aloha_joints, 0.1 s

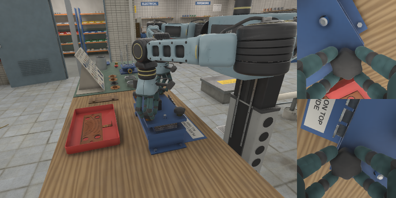R joints 95 42 -98 126 -90 84 -121, 355 -100 991, 0 0 -100, 91 42 0, 19, tips 19 -18 129, 19 17 130, -19 17 130, -19 -19 130. L joints 93 36 -96 99 -89 85 121, 474 115 992, 0 0 -100, 54 84 0, 20, tips 20 18 130, 19 -18 131, -19 -17 130, -19 18 130. Torso joints 742. Base. Camera 600 641 1291, -22 -89 -41, -97 25 -3
[1.616, 0.624, -1.675, 1.731, -1.549, 1.488, 2.107, 0.18, 0.020, 0.018, 0.130, 0.019, -0.018, 0.131, -0.019, -0.017, 0.130, -0.019, 0.018, 0.130, 1.659, 0.730, -1.717, 2.206, -1.573, 1.462, -2.109, 0.17, 0.019, -0.018, 0.129, 0.019, 0.017, 0.130, -0.019, 0.017, 0.130, -0.019, -0.019, 0.130, 0.742, 0.000, 0.000, 0.000]

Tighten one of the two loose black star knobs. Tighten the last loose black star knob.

[1.605, 0.626, -1.669, 1.730, -1.558, 1.489, 1.424, 0.04, 0.018, -0.005, 0.119, 0.019, 0.019, 0.108, -0.019, 0.018, 0.109, -0.019, -0.017, 0.109, 1.654, 0.730, -1.720, 2.205, -1.579, 1.459, -1.428, 0.03, 0.019, 0.004, 0.119, 0.019, -0.014, 0.112, -0.019, -0.016, 0.111, -0.019, 0.014, 0.112, 0.745, 0.000, 0.000, 0.000]
